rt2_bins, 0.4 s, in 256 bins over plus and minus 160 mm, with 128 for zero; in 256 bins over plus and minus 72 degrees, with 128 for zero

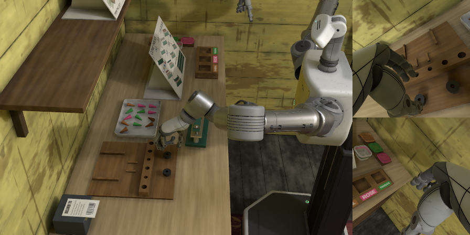R 347 -609 332, 0 0 -100, 42 -91 0, 104, tips 9 -10 133, 25 112 135, 7 113 135, -11 113 131. L 619 197 133, 0 0 -100, -96 -27 0, 48, tips 13 -19 134, 25 -83 136, 6 -83 135, -11 -43 71. Base. Camera 447 1370 1189, 10 -78 -61, -99 -12 0

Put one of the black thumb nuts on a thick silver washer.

0 128 128 128 128 128 128 0 128 128 128 128 128 128 128 128 128 128 128 128 134 154 88 127 128 133 136 128 128 128 128 128 128 128 128 128 128 128 128 128 128 128
